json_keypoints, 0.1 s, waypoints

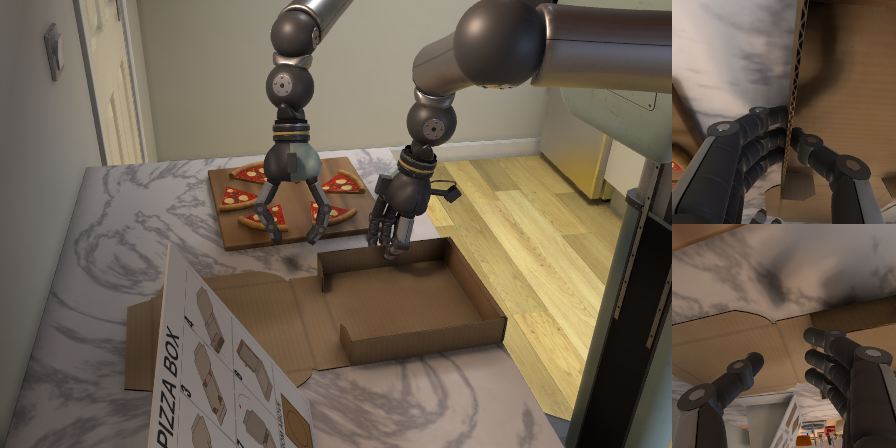R 564 -148 83, 10 39 -92, -96 27 1, 40, tips 0 -29 145, 23 27 147, 0 28 146, -23 28 146. L 409 -121 37, 25 -3 -97, 12 99 0, 0, tips 0 11 144, 23 -5 146, 0 -4 146, -23 -4 146. Base. Camera 821 768 667, -29 -81 -51, -94 33 1
{"right": {"points": [552.0, -194.2, 192.6, 592.8, -155.8, 82.4, 535.4, -139.7, 82.9], "thumb": [0.0, -29.1, 144.7], "index": [23.0, 27.3, 146.6], "middle": [0.0, 28.2, 146.4], "ring": [-23.0, 27.9, 146.2]}, "left": {"points": [379.1, -117.5, 153.5, 410.4, -110.8, 37.4, 408.0, -130.7, 37.3], "thumb": [0.0, 11.5, 143.8], "index": [23.0, -4.7, 145.6], "middle": [0.0, -4.2, 146.2], "ring": [-23.0, -4.2, 145.6]}, "base": [0.0, 0.0, 0.000]}

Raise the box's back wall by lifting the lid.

{"right": {"points": [556.8, -204.8, 192.0, 598.1, -163.4, 83.0, 544.6, -137.3, 89.1], "thumb": [0.0, -29.7, 144.8], "index": [23.0, 27.7, 146.7], "middle": [0.0, 28.6, 146.5], "ring": [-23.0, 28.3, 146.4]}, "left": {"points": [379.1, -118.2, 153.9, 410.5, -111.5, 37.8, 407.9, -131.7, 37.7], "thumb": [0.0, -1.0, 137.9], "index": [23.0, 1.5, 143.0], "middle": [0.0, 3.4, 143.0], "ring": [-23.0, 1.4, 143.4]}, "base": [0.5, -0.1, 0.000]}
